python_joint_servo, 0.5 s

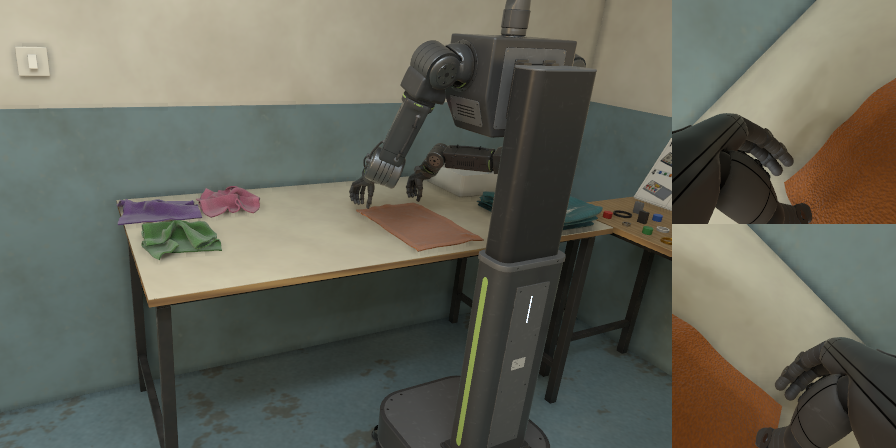R joints 19 12 -36 74 -1 -54 38, 545 -108 39, -1 1 -100, 100 0 -1, 35, tips 12 15 105, 18 63 105, 4 63 106, -11 64 102, -23 65 92. L joints 18 11 -35 76 -2 -54 38, 537 106 36, -2 0 -100, -100 0 2, 36, tips 12 -15 104, 18 -63 106, 3 -64 106, -11 -63 102, -23 -65 91. Torso joints 871. Base. Camera -1069 1045 658, 83 -43 -36, -44 -90 6
right.servo_j([0.337, 0.203, -0.621, 1.299, -0.016, -0.935, 0.661])
right.gripper.move(0.035)
right.move_thumb(0.012, 0.015, 0.105)
right.move_index(0.018, 0.063, 0.105)
right.move_middle(0.004, 0.063, 0.106)
right.move_ring(-0.011, 0.064, 0.102)
right.move_little(-0.023, 0.065, 0.092)
left.servo_j([0.315, 0.196, -0.612, 1.318, -0.034, -0.950, 0.661])
left.gripper.move(0.036)
left.move_thumb(0.012, -0.015, 0.104)
left.move_index(0.018, -0.063, 0.106)
left.move_middle(0.003, -0.064, 0.106)
left.move_ring(-0.011, -0.063, 0.102)
left.move_little(-0.023, -0.065, 0.091)
torso.move(0.871)
base.move(0.000, 0.000, 0.000)

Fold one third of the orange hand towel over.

right.servo_j([0.384, 0.184, -0.621, 1.232, 0.031, -0.955, 0.626])
right.move_thumb(0.012, 0.015, 0.104)
left.servo_j([0.357, 0.178, -0.613, 1.257, 0.002, -0.964, 0.633])
left.gripper.move(0.035)
left.move_index(0.018, -0.063, 0.105)
